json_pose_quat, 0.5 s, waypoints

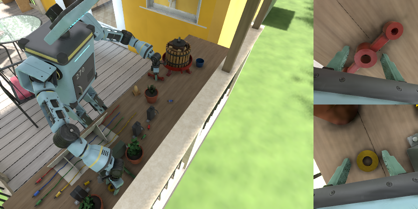R 454 -553 15, -21 -34 -92, -85 53 0, 72. L 452 458 26, -1 -1 -100, 29 -96 1, 72. Base. Camera 788 -753 1168, -16 60 -78, 96 26 0
{"right": {"position": [0.454, -0.553, 0.015], "rotation": [0.178, 0.477, -0.855, 0.098], "gripper": 0.072}, "left": {"position": [0.452, 0.458, 0.026], "rotation": [0.005, 0.989, 0.145, -0.003], "gripper": 0.072}, "base": [0.000, 0.000, 0.000]}

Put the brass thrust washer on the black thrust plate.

{"right": {"gripper": 0.009}, "left": {"position": [0.452, 0.457, 0.026], "gripper": 0.009}}
